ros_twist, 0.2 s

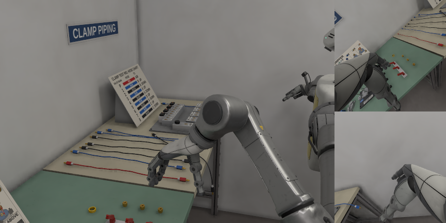R 287 -684 979, 82 -2 -58, -6 -100 -5, 73, tips 9 -10 133, 16 112 134, 6 47 80, -11 43 71. L 402 528 1053, 0 0 -100, -100 0 0, 104, tips 9 10 133, 25 -112 135, 7 -113 135, -11 -113 131. Base. Camera 120 1146 1469, 43 -85 -32, -89 -45 -1

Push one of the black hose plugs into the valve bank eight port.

right_twist: {linear: {x: 0.187, y: 0.144, z: 0.094}, angular: {x: 0.31, y: -0.94, z: 0.19}}
right_gripper: {position: 0.073}
right_thumb: {thumb_x: 0.000, thumb_y: 0.000, thumb_z: 0.000}
right_index: {index_x: 0.000, index_y: 0.000, index_z: 0.000}
right_middle: {middle_x: 0.000, middle_y: 0.000, middle_z: 0.000}
right_ring: {ring_x: 0.000, ring_y: 0.000, ring_z: 0.000}
left_twist: {linear: {x: 0.000, y: 0.000, z: 0.000}, angular: {x: 0.00, y: 0.00, z: 0.00}}
left_gripper: {position: 0.104}
left_thumb: {thumb_x: 0.000, thumb_y: 0.000, thumb_z: 0.000}
left_index: {index_x: 0.000, index_y: 0.000, index_z: 0.000}
left_middle: {middle_x: 0.000, middle_y: 0.000, middle_z: 0.000}
left_ring: {ring_x: 0.000, ring_y: 0.000, ring_z: 0.000}
cmd_vel: {linear: {x: 0.000, y: 0.000}, angular: {z: 0.00}}
